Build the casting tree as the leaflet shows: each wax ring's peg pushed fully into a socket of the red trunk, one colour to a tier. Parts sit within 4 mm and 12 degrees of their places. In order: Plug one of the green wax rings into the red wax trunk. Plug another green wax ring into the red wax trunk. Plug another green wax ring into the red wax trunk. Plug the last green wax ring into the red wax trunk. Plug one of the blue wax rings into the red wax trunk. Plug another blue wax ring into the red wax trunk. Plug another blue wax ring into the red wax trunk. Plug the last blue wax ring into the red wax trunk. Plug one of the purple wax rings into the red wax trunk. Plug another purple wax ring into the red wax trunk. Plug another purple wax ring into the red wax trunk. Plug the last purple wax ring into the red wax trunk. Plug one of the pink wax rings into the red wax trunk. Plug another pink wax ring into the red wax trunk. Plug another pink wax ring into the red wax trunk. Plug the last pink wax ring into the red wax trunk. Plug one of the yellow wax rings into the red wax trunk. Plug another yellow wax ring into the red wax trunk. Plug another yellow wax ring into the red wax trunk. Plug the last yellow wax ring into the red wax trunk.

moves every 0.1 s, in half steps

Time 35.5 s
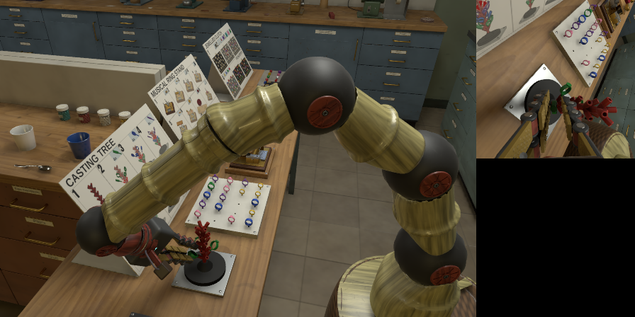C533 R470665404540574554565436540019e529555375

R495486497
R484470496
R476458503498498501500
R471448530494496502500
R476446564490494503500
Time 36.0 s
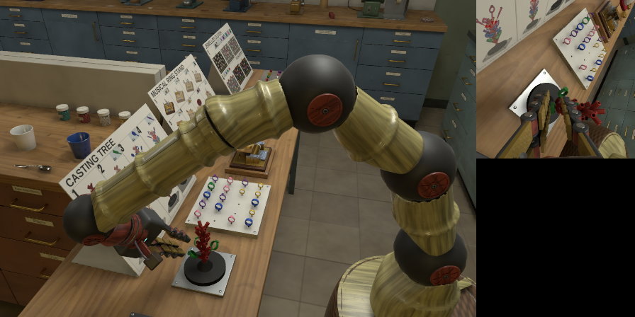C533 R465658405539575553565437542019e529554376

R484452597483488507500
R497462618476480511500
R510474629469470516500
R519484630463462522500
R526498624461458524500
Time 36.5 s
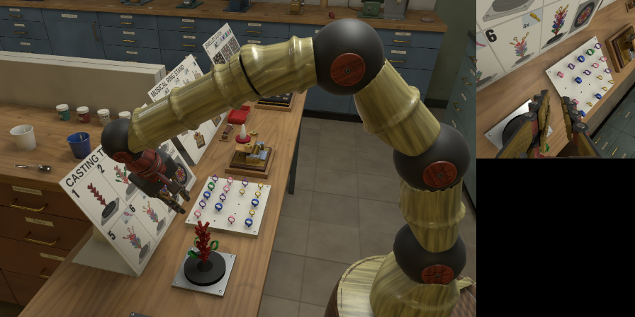C533 R464650435521589540559456568019e544545390

R529508615465458528500
R530516604469458528500
R531520599475462527500
R532528597479466525500
R530538597482470522500
